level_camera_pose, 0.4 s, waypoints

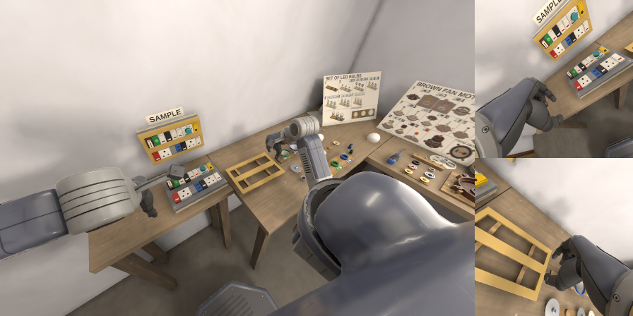R 160 486 522, 9 99 5, -46 0 89, 22, tips 15 21 124, 15 72 125, 6 43 74, -10 40 66, -21 39 60. L -230 390 211, 0 100 -1, 55 0 -84, 19, tips 15 -23 124, 15 -71 125, 6 -43 74, -10 -40 66, -22 -39 60. Base. Head -35 45. Camera 586, 0 70 71, 100 0 0
R540622380509599505454500589022t500500500i500500500m500500500r500500500l500500500 L443597303500600499555500416019t500500500i500500500m500500500r500500500l500500500 B500500500 E500500

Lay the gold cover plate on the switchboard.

R551625380513599508450500587021m500500499r499500500 L469611323500600500553500415022t500502500i500498500l500500499
